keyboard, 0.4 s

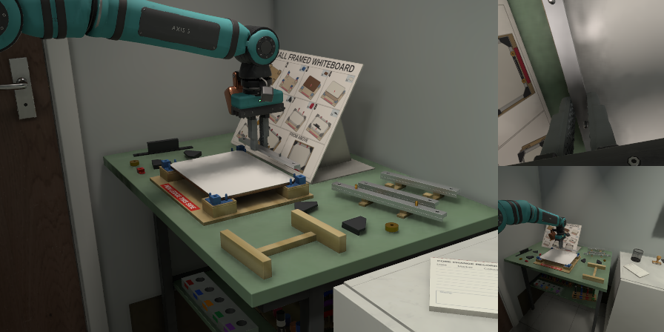R 5 382 1302, 0 100 0, -89 -1 -47, 14. Base. Camera 1258, -1 32 95, 100 5 0

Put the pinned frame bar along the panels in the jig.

> f4 x14
